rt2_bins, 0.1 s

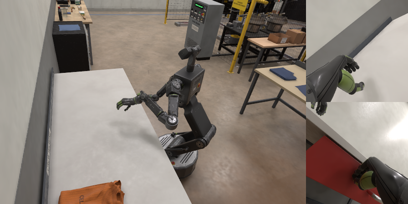R 516 90 734, 58 69 -44, 28 34 90, 0, tips 13 41 123, 22 49 125, 4 50 125, -12 50 122, -27 53 109. L 324 518 960, 35 23 -91, -75 -51 -42, 43, tips 15 -18 124, 21 -76 125, 4 -76 125, -12 -76 121, -28 -79 109. Base. Camera -594 1521 2001, 43 -69 -58, -81 -58 8

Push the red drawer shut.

0 129 129 128 128 128 128 255 128 128 128 128 128 128 128 128 128 128 128 128 128 128 128 128 128 128 128 128 128 139 128 128 128 128 128 128 128 128 128 128 128 128 128 128 128 128 128 128
